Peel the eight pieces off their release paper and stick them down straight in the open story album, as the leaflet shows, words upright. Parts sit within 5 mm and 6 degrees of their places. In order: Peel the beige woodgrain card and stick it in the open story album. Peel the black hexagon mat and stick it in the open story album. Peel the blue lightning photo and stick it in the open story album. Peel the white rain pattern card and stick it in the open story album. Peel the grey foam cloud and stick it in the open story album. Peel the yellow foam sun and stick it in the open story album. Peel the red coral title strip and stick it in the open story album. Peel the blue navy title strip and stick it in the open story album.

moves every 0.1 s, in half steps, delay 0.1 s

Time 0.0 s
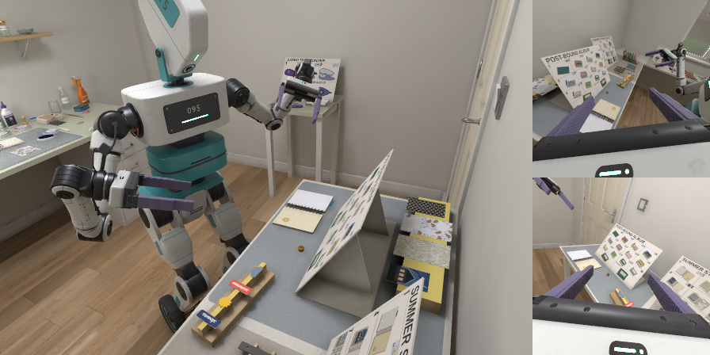C529 R447609427593532520526482405128e362647452 L520600539479536409407463507128e498634630

hold
R500496500 L500496500
R500484500e500484500 L500484500e500484500
R500468500e500466500 L500468500e500466500
R500454500e500456497 L500454500e503456500
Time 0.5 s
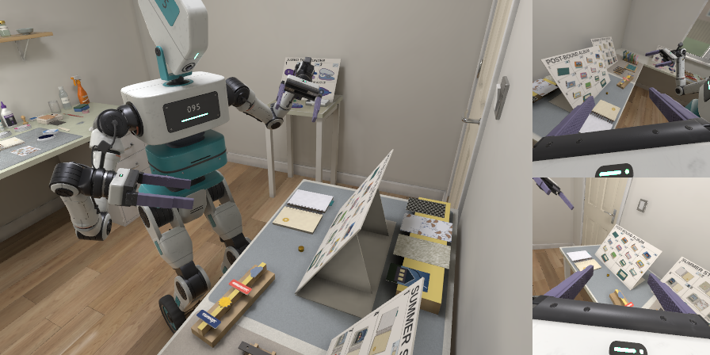C529 R447606427593532520526482405128e362646452 L520597539479535409407463507128e499633630

R500450500e501454493 L500450500e507454501
R500454500e501458496 L500454500e504456501
R500460500e500460500 L500460500e500460500
R500462500e499460502 L500462500e498462499
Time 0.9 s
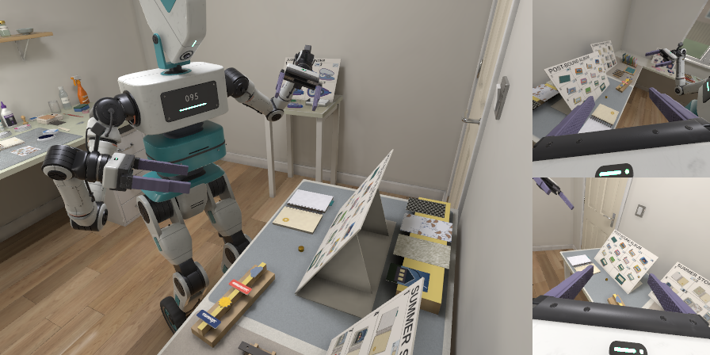C529 R447596427593532520526482405128e362636451 L520586539479536409407463507128e500623631

R500462500e499460502 L500462500e498462499
R500460500e502460501 L500460500e500460500
R500460500e502460501 L500460500e499460502
R500468500e499464507 L500468500e493464499
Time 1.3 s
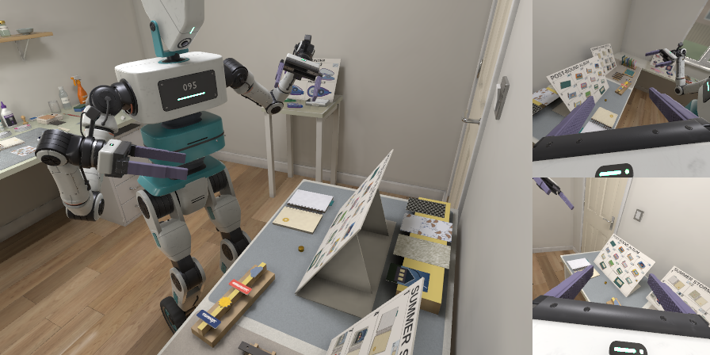C529 R447587427593532520526482405128e362627451 L520578539479536409407463507128e500614630

R500484500e498476509 L500484500e490478500
hold
R500500500
hold
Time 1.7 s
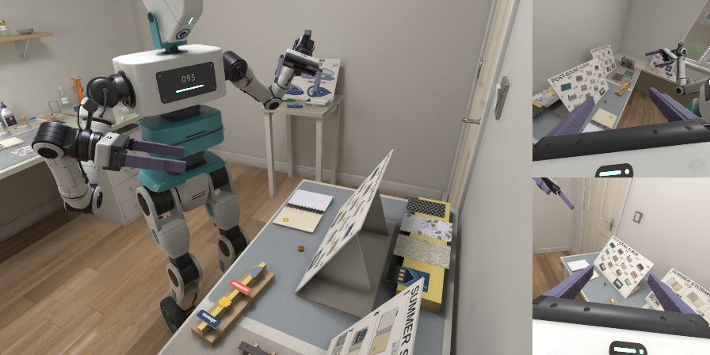C529 R447584427593532520526482405128e362622453 L520575539479536409407463507128e498609630

hold
L500498500
hold
R504498501502500501500
R510498503503498505500
R515496507505498509500
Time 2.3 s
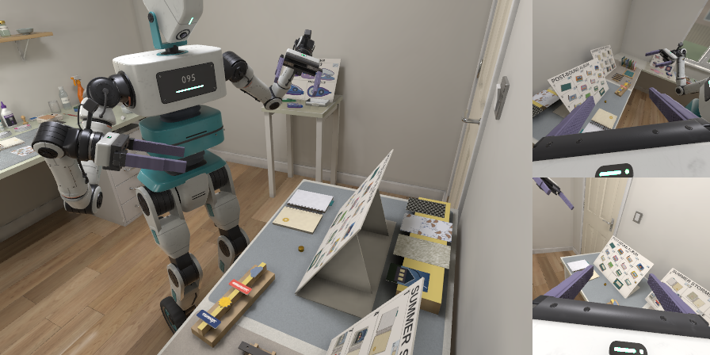C529 R448584427593532520527483405128e362622452 L520575539479536409407463507128e498609630

R519496508505500512500
R521498509504500517500e503470468
R524500509506500521500e501462462
R525500508509504523500e500456459
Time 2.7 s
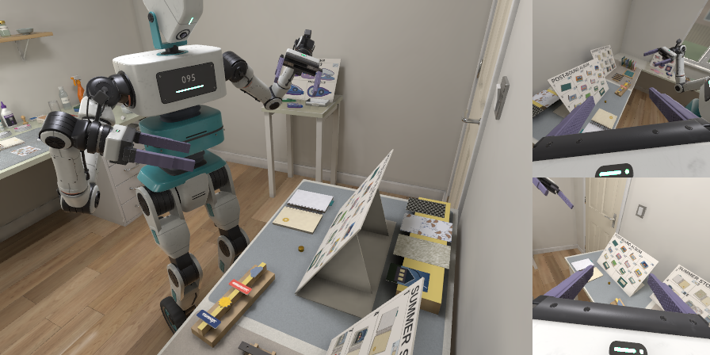C529 R452583429589540522529489405128e363617447 L520575539479536409407463507128e498609630

R522504505510508529500e502450457
R518508500510512532500e500444456
R514512493509518533500e496438458
R507514482508524535500e493432461
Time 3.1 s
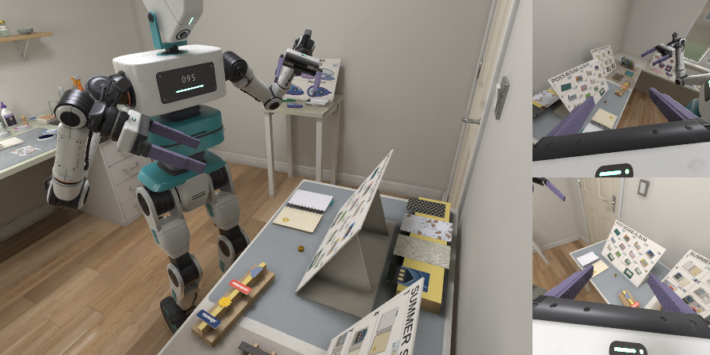C529 R457584430580556522524502403128e364606437 L520575539479536409407463507128e498609630

R497516472506530536500e488428464
R485520462506538536500e484428469
R476520451505546535500e478426474
R464518439504552532500e473424480
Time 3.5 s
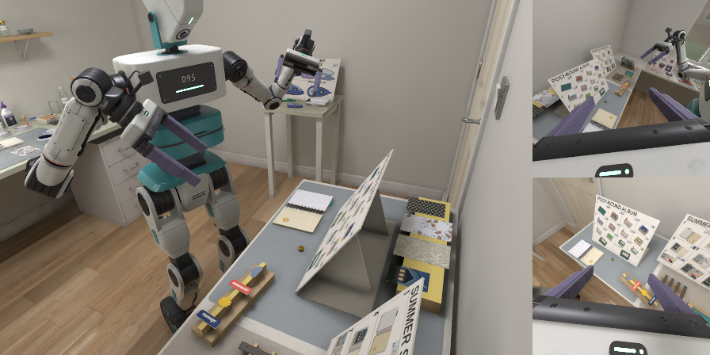C529 R456588424565576509500512401128e362591429 L520575539479536409407463507128e498609630

R452516432504556529500e467426486
R439514426504560527500e465430492
R429510423502564523500e466436498
R422506422500564518500e461444504
